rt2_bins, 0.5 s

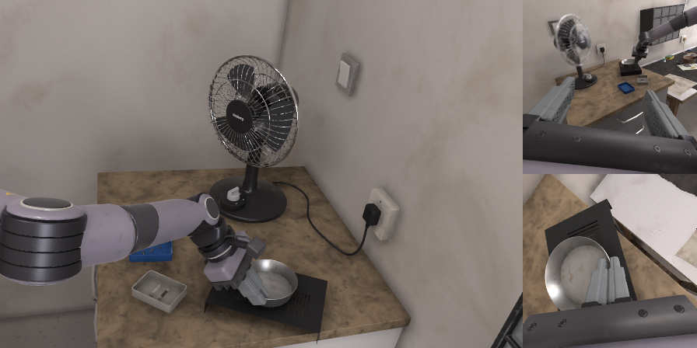R 357 -682 66, 27 -55 -79, -96 -15 -22, 5. L 332 25 270, 28 -96 -7, -92 -25 -31, 94. Camera -234 -912 692, 79 35 -50, 47 -87 13

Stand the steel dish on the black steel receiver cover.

0 128 128 128 128 128 128 198 128 128 128 128 128 128 0
